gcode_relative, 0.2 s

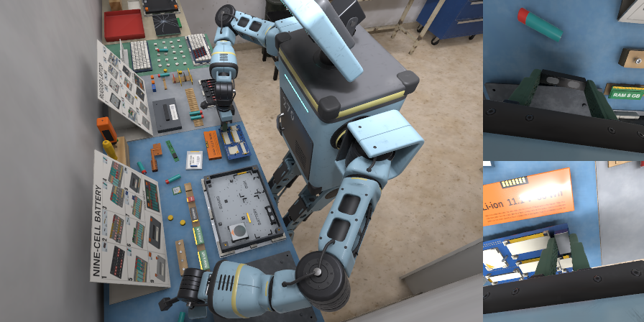R 260 -291 59, 0 0 -100, 0 -100 0, 20. L 514 390 55, 2 0 -100, -17 -99 0, 69. Base. Camera 475 556 988, -21 -55 -81, -96 29 5

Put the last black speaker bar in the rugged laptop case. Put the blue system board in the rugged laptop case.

T1 G91 G1 X25.4 Y34.3 Z25.9 A0.0 B0.0 C0.0 S0.0
T2 G91 G1 X-28.7 Y-32.5 Z30.0 A-0.4 B0.3 C1.0 S57.9
